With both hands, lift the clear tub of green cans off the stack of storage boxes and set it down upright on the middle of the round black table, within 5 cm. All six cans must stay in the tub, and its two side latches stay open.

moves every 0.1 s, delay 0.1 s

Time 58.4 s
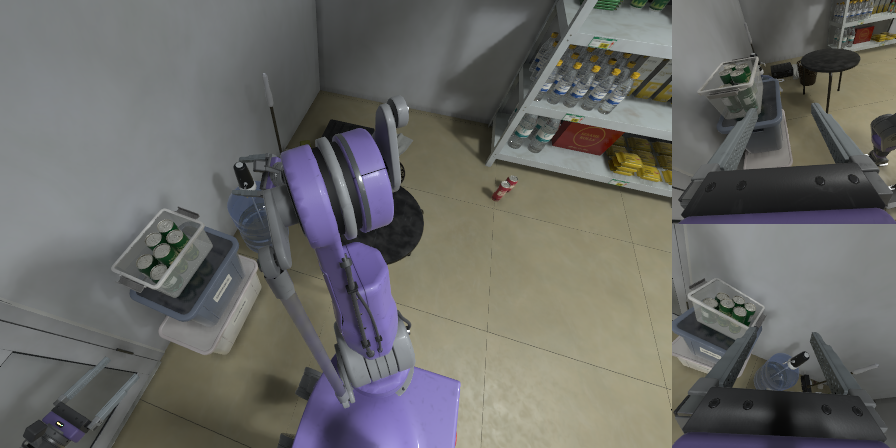C558 R431651382415540533516459590080e498557295 L365703271538532587591505459080e406612206

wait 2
R500502500 L500499500
R500504500e501504499 Le503501500
R500506500e501507497
R501507499e502508496 Le505503499
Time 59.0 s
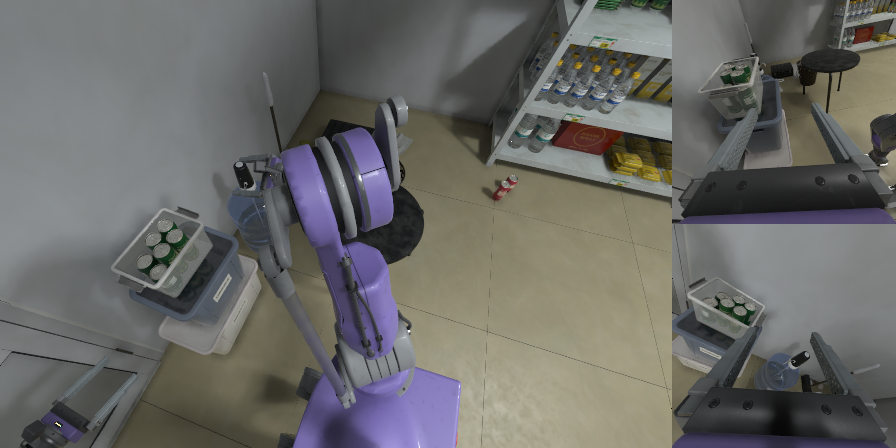C558 R432651382415541533516459590080e498556295 L365702271538532587591505459080e407611206

R501507499e501509497 Le506502499
R500510500e502511497 Le506503499
R500511501e501512497 Le507504499
R500512500e502514497 Le508504499
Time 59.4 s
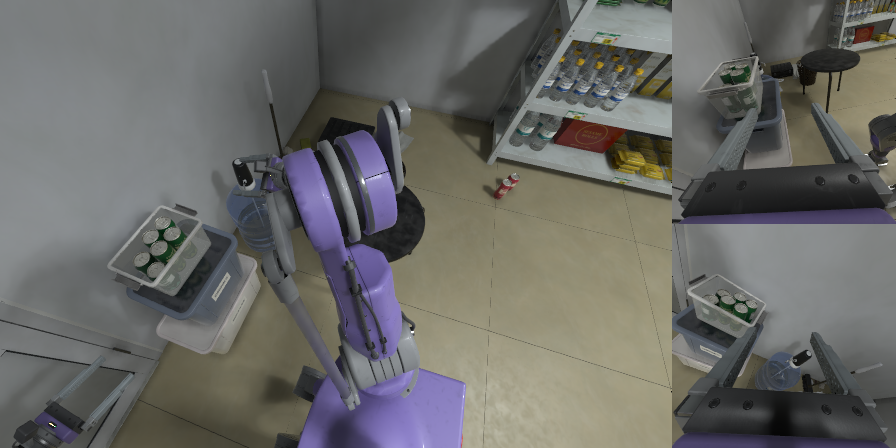C558 R432651382415540533516459590080e498556294 L365697271538532587591505459080e409608205

R500514500e502515497 Le508505498
R500515500e501516497 Le508505498
R500516500e501517497 Le509505498
R500517500e501518497 Le509506498
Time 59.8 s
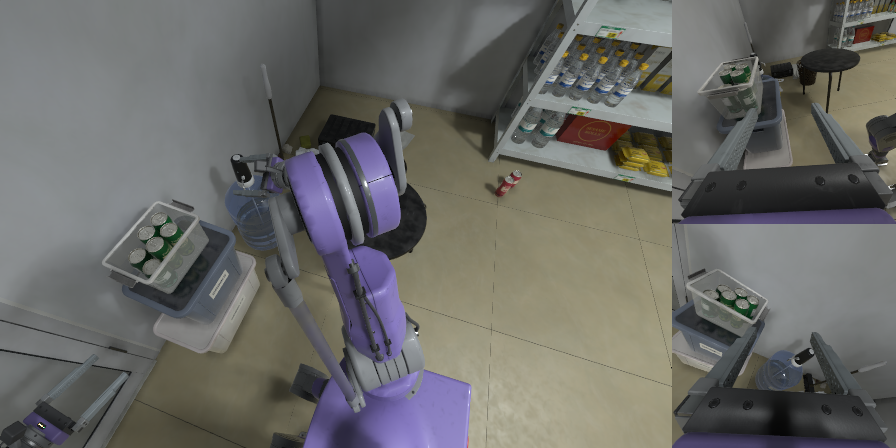C558 R432651382415540533516459590080e499556293 L365690271538532587591505459080e412603205

R500518500e501519498 Le509506498
R500519500e500519499 Le509507498
R499520501e500520499 Le509507498
R499521500e499520500 Le509507498
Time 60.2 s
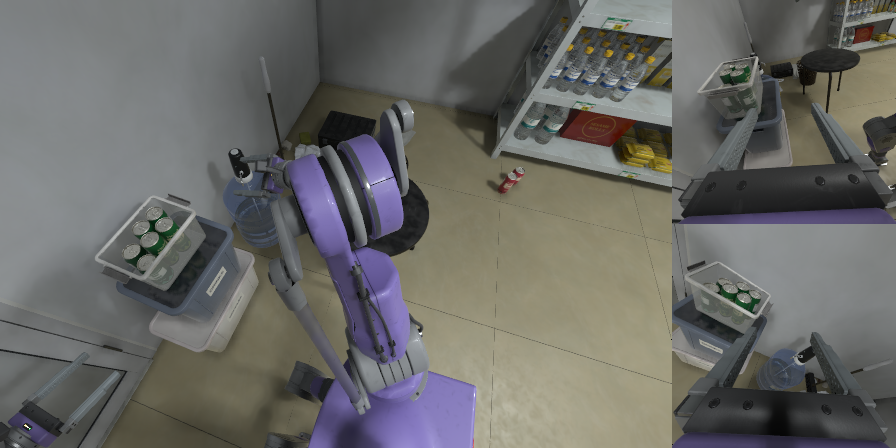C558 R432651381415540533516459590080e499556293 L365682271538532587591505459080e417598204

R500521500e499520501 L500499500e508507499
R500522500e499520501 Le508507499
R500523500e498521502 Le508507499
R500523500e498521502 Le508508499
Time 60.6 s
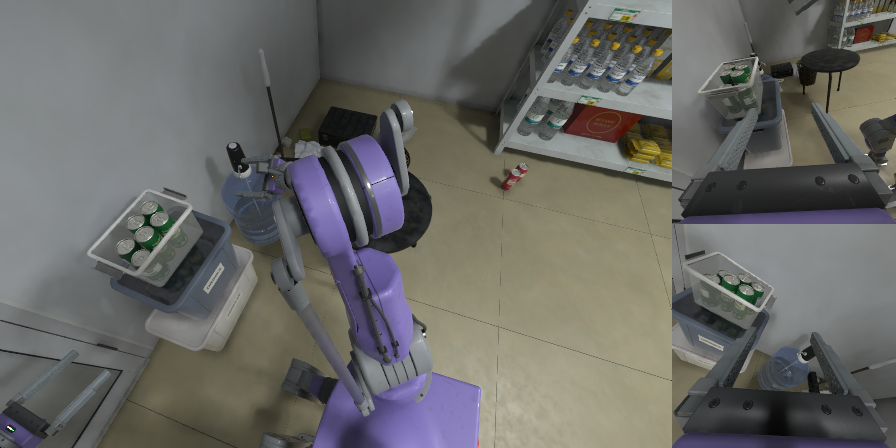C558 R433652381415540533516459590080e500556293 L366673271538532587591505459080e421592203

R500522500e498521500 Le508508499
R500520500e498520498 Le508508499
R500519500e498520498 Le508508499
R499520500e498521498 Le508509499
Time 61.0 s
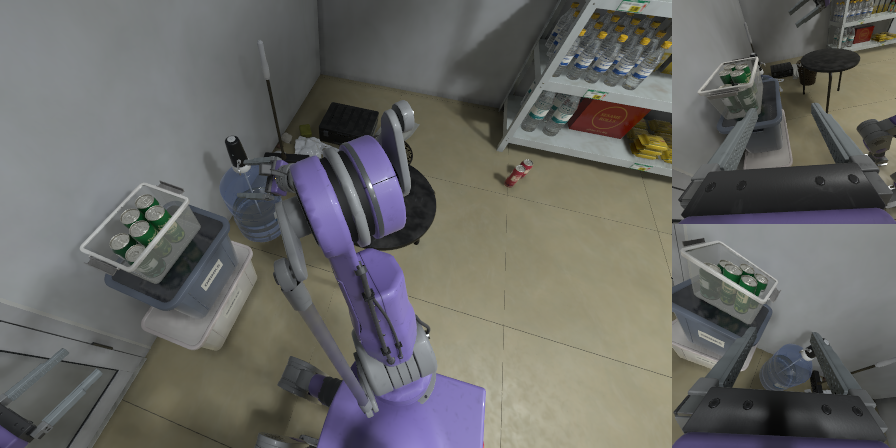C558 R435652381415540533516459590080e500557293 L368664270538532587591505459080e426587202

R499520500e497521497 Le508510499
R500521500e497522497 Le508510499
R500521500e497522497 Le508510499
R500519500e497521496 Le508510499
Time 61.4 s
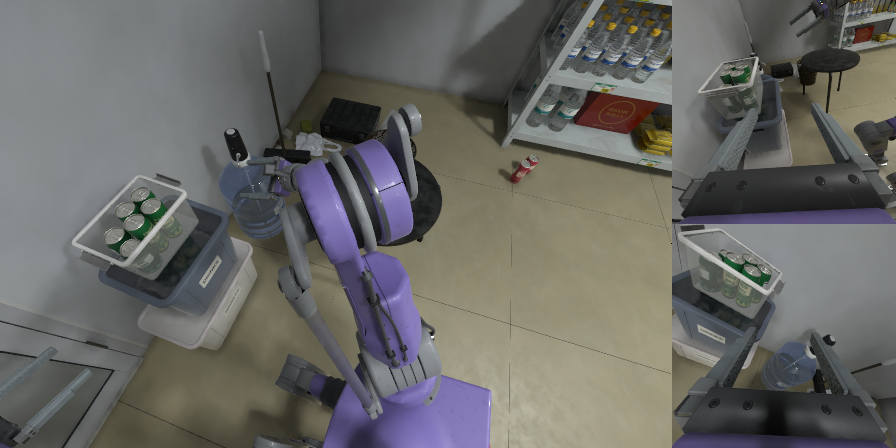C558 R437652380415540533516459590080e502556291 L370654270538532587591505459080e432581201

R500518500e497520496 Le507511499
R500518500e497521495 L500501500e507511499
R500518501e497520496 Le507511499
R500516500e497519496 Le506510499
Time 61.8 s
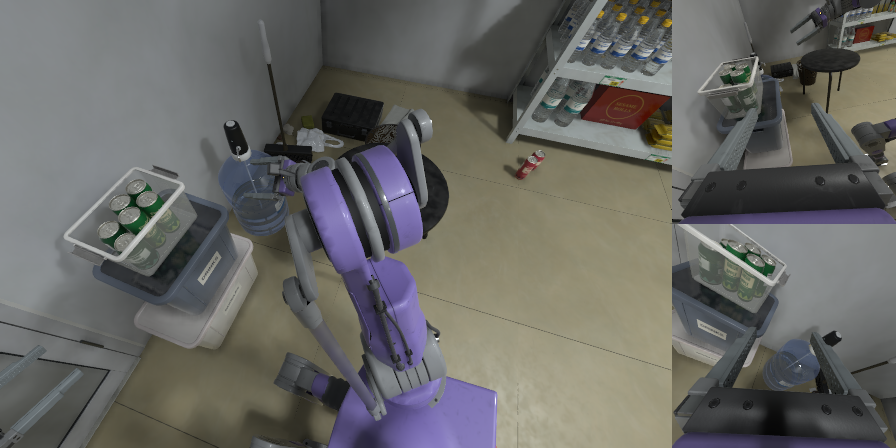C558 R440650379415540533516459590080e503556289 L373645269538532587591505459080e439576199

R500515500e497518494 Le506511499
R500513500e498516496 Le505510500
R500512500e498513498 Le504508500
R500511500e498510501 Le503506500
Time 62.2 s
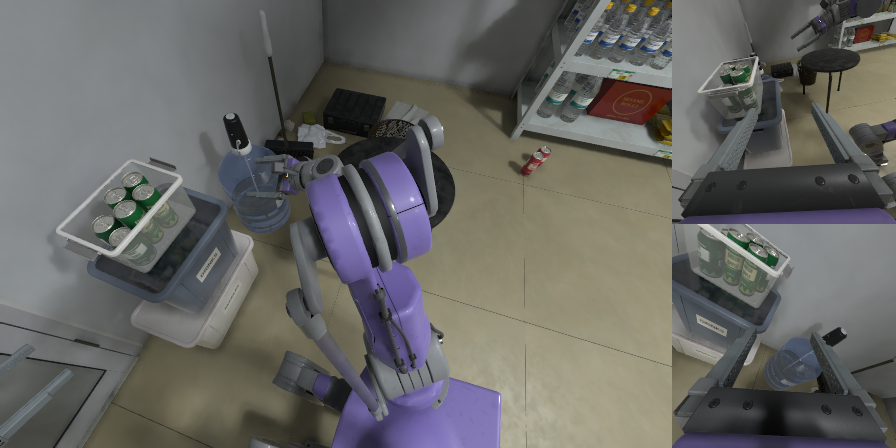C558 R442648378415540533516459590080e504555286 L376637268538532587591505459080e444572198

R500510500e498508502 L500501500e502505500
R500508500e498506502 Le501504500
R500507500e499505502
R500505500e499504502
